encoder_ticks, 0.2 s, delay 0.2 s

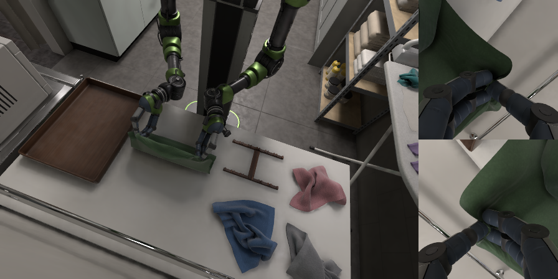R joints -27 -12 107 -104 -49 -50, 579 -121 987, 94 1 -34, -28 58 -76, 0, tips 0 -7 145, 12 2 148, -12 4 147. L joints -29 -12 107 -104 -51 -50, 576 115 984, 94 -1 -34, 28 58 76, 0, tips 0 6 144, 12 -4 147, -12 -3 147. Torso joints 649. Base. Camera 864 177 1628, -48 -8 -87, -32 94 9
1738,1908,3267,867,1488,1478,0,0,-7,145,12,2,148,-12,4,147,1722,1909,3262,867,1470,1476,0,0,6,144,12,-4,147,-12,-3,147,649,0,0,2048

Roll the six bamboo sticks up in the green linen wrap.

1727,1897,3247,790,1458,1561,0,0,20,129,12,-21,135,-12,-18,135,1714,1898,3242,792,1443,1556,0,0,-17,130,12,16,135,-12,18,135,649,0,0,2048
